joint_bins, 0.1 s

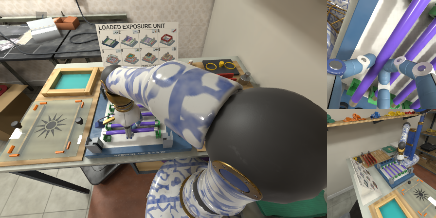R joints 47 -7 88 119 9 62 37, 294 244 86, -2 2 -100, 100 0 -2, 8, tips 0 -17 146, 6 8 141, -5 8 142. Torso joints 364. Base. Head -5 53. Camera 14 145 580, 60 -5 -80, -9 -100 0

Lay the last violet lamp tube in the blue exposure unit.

133 126 133 130 129 126 129 27 128 128 128 128 128 128 128 128 128 128 128 128 128 128 128
